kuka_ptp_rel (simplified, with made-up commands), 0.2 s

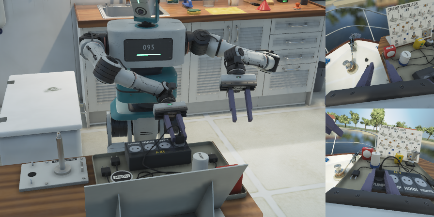R joints 91 -9 -120 112 -160 103 127, 467 78 88, 94 9 -33, 10 -100 0, 33. L joints 53 68 -41 128 -129 75 48, 539 291 192, 76 -6 -64, -7 -100 0, 44. Torso joints 319. Base. Camera 1799 -179 860, -89 13 -43, 14 99 1

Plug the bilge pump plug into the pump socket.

R: PTP_REL {A1 -0.21, A2 -0.44, A3 -1.05, A4 -1.14, A5 0.51, A6 -1.38, A7 0.58}
R: GRIP(0.2)
L: PTP_REL {A1 -0.11, A2 -0.04, A3 -0.07, A4 -0.18, A5 -0.07, A6 -0.17, A7 -0.08}
